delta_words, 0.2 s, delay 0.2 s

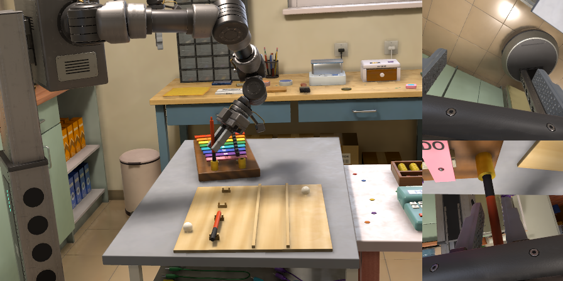R -25 507 1747, -65 71 -29, 40 0 -92, 24. L -217 258 2341, 0 100 0, 13 0 -99, 110. Base. Camera 1413, -2 27 96, 100 7 0

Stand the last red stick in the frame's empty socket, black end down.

R right 38 up 31 near 12 ccw 4 tipright 1 L right 0 B500500500
